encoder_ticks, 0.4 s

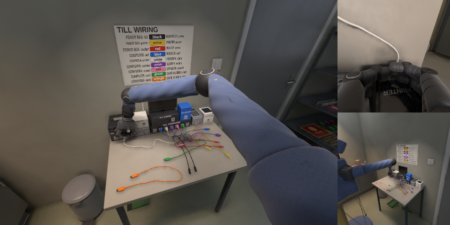R joints 94 16 -109 79 -57 6 64, 918 57 833, 15 23 -96, -3 97 23, 0, tips 0 -14 159, 15 0 156, -15 17 162. Torso joints 662. Base. Head -17 32. Camera 141 -30 1499, 81 -25 -54, -29 -96 0
3123,2231,804,2942,1398,2112,2773,0,0,-14,159,15,0,156,-15,17,162,662,0,0,2048,1855,2414

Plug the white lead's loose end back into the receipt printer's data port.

3131,2236,800,2971,1385,2114,2747,0,0,-6,154,15,2,157,-15,5,156,662,0,0,2048,1855,2414
